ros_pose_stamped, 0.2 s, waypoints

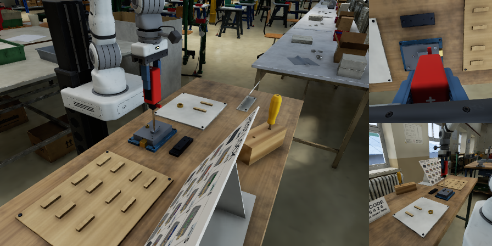R 437 -184 223, 0 0 -100, -1 -100 0, 42. Base. Camera 843 -729 490, -40 75 -52, 87 48 2
pose: {position: {x: 0.4371, y: -0.1845, z: 0.2231}, orientation: {x: 1.000, y: -0.005, z: 0.001, w: 0.000}}
gripper: {position: 0.0419}
base: {forward: 0.0000, left: 0.0000, turn_left: 0.000}

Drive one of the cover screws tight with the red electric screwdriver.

pose: {position: {x: 0.4366, y: -0.1848, z: 0.2244}, orientation: {x: 1.000, y: -0.007, z: 0.000, w: 0.001}}
gripper: {position: 0.0299}
